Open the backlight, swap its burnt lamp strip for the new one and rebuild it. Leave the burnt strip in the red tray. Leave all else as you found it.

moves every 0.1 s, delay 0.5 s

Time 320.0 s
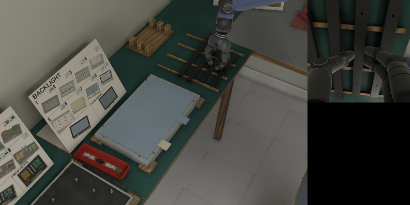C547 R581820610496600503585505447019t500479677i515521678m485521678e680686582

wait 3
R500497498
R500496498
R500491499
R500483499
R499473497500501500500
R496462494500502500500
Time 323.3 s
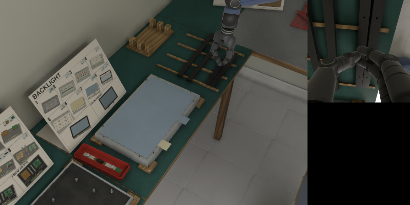C547 R587814607495600503586505449000t500493676i515506678m485507677e688684582

R495500502
R492500503e487501501
R492500504t500501500i500499500e486498501
R492500504e487501501
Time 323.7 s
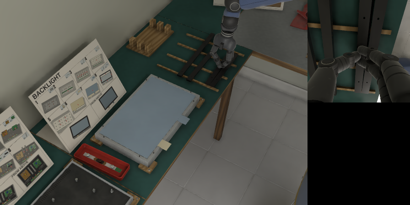C547 R587817608496600503586505449000t500493676i515506678m485507677e688685582

R492500504
R492500504
R492500504
R494497502
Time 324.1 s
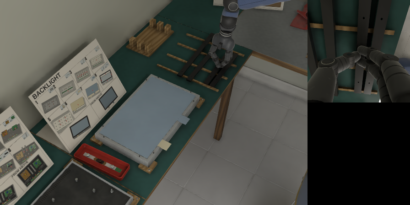C547 R585817609496600503586505449000t500493676i515506677m485506677e686685582

R497493500
R499493499m500501500
Rm500501500
Rm500499500
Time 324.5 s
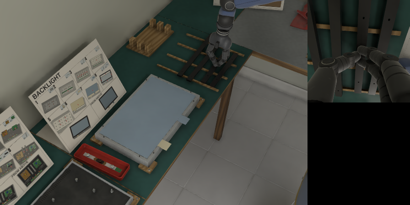C547 R582817611496600503586505448000t500493676i515506678m485506677e682685582

Rm500499500
R500498499
hold
hold
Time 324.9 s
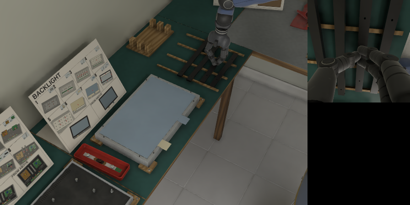C547 R581816612496600503586505449000t500494676i515506678m485507678e681685582

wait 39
R501497498t500498500i500502500m500502500
R501497497t500489501i500510501m500510501
R501497496t500481500i500518500m500518500
Rt500481500i500518500m500518500
R501498496
R501498496
hold
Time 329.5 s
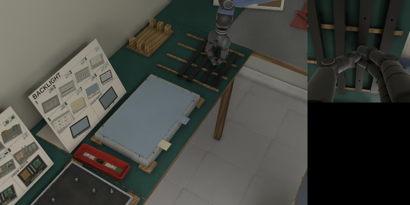C547 R581816611496600503586505449000t500493676i515506678m485507678e681684582

R500497497i500501500
R501497497
R501497497
hold
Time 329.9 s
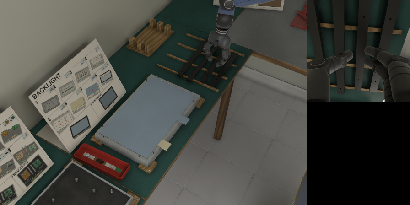C547 R581816611495600503586506449029t500473676i515524678m485525678e681684582

R500498498
hold
hold
R500504498
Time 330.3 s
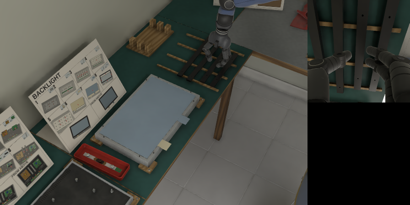C547 R581815610496600503586505449032t500472676i515527678m485527678e682684582

R500509498
R501512498
R500509499
R500505499
hold
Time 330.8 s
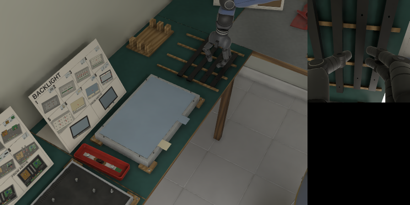C547 R581815609495600503586506449033t500472676i515527678m485527678e682684582

hold
Rt500504500i500496500m500497500
Ri500495500m500496500
Rt500504500i500495500m500496500
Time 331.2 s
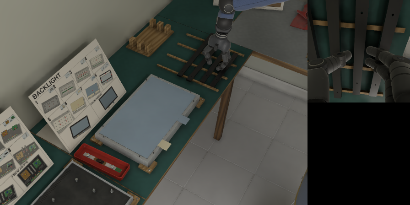C547 R581820609496600503586505449033t500472676i515527678m485527678e681686582

Rt500504500i500495500m500496500
Rt500504500i500495500m500496500
Rt500504500i500498500m500496500
Rt500499500i500500499m500499500
Rt500509497i500492497m500494498
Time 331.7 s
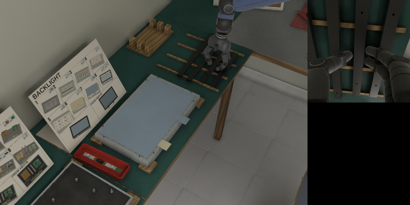C547 R581821609496600503586505449027t500474676i515524678m485525678e681687582

Rt500519492i500484494m500486495
Rt500527487i500478491m500481492
Rt500525488i500479492m500481492
Rt500525489
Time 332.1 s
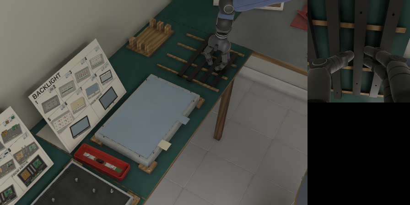C547 R581821609495600503586505448021t500477677i515521679m485521678e681687582

Rm500481492
Ri500479492
hold
hold
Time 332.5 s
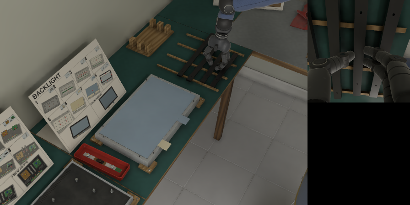C547 R581821609495600503586505449018t500479676i515520678m485520677e681687582

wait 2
R500497499
R500496499
R500495499
R501495498
R501495498
R500496499
hold
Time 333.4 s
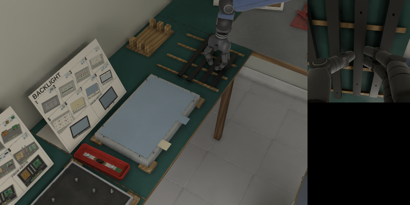C547 R581821609496600503586505449018t500479676i515519678m485520677e681687582

hold
hold
R501489498
R500479498
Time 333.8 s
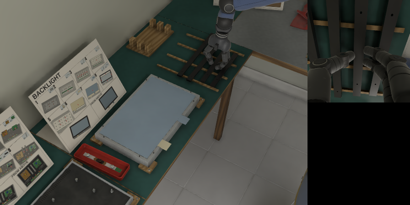C547 R581819609496600503586505449018t500479676i515519678m485520677e681686582

R497466495500501500500e500487501
R493460490500503499500
R483461478500507499500
R475471467500510500500
